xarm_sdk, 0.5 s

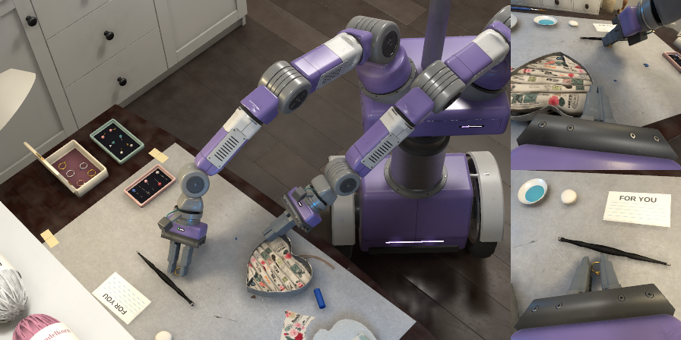R 564 -660 18, 60 -23 -77, -36 -93 0, 20. L 486 -440 37, 39 -78 -48, -90 -45 0, 1. Camera 1510 -363 1632, -61 -6 -79, -1 100 -6
right.set_servo_cartesian([563.5, -660.4, 18.2, -180.0, -40.0, -20.9])
right.set_gripper_position(182)
left.set_servo_cartesian([485.5, -440.2, 37.1, 179.7, -61.1, -63.3])
left.set_gripper_position(12)

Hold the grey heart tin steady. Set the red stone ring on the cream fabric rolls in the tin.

right.set_servo_cartesian([566.8, -625.0, 66.2, -180.5, -38.9, -13.7])
right.set_gripper_position(143)
left.set_servo_cartesian([486.0, -440.5, 36.6, 179.9, -60.9, -63.4])
left.set_gripper_position(0)
